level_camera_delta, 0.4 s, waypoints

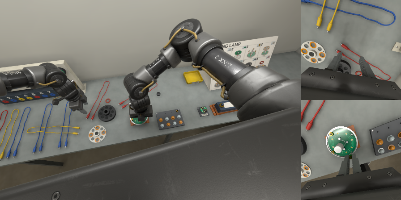R -46 667 264, 0 100 0, 100 0 6, 10. L -387 672 336, 1 100 0, -19 0 98, 53. Base. Head -15 60. Camera 1544, 0 87 50, 100 0 0

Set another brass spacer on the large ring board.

R500518498500499500497 L500500500500500500500 B500500500
